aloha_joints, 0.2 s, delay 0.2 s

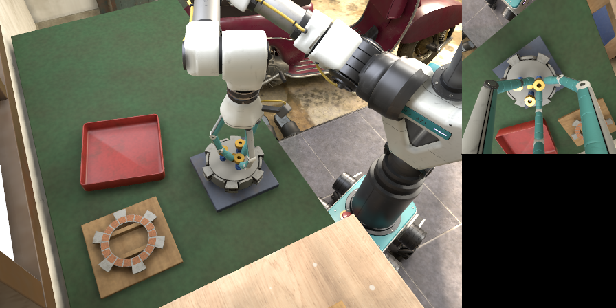R joints -20 116 58 117 -65 95 -141, 460 -250 105, 0 0 -100, 99 17 0, 21, tips 0 -17 199, 15 9 200, -15 9 199. Torso joints 130. Camera 814 87 787, -41 -42 -81, -73 68 2
[-0.343, 2.030, 1.012, 2.048, -1.127, 1.650, -2.466, 0.12, 0.000, -0.017, 0.199, 0.015, 0.009, 0.200, -0.015, 0.009, 0.199, 0.130]

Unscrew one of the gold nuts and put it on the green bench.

[-0.238, 2.061, 0.904, 2.035, -1.084, 1.623, -1.496, 0.18, 0.000, -0.023, 0.199, 0.020, 0.012, 0.199, -0.020, 0.011, 0.199, 0.130]
